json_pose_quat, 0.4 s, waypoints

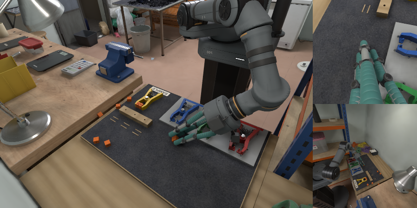R 555 50 37, 36 -67 -64, -61 -69 38, 21. Base. Camera 902 260 529, -59 -48 -65, -59 81 -7
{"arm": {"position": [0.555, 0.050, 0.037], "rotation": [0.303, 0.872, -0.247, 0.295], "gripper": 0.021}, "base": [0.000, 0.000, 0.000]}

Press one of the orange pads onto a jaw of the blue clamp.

{"arm": {"gripper": 0.036}}
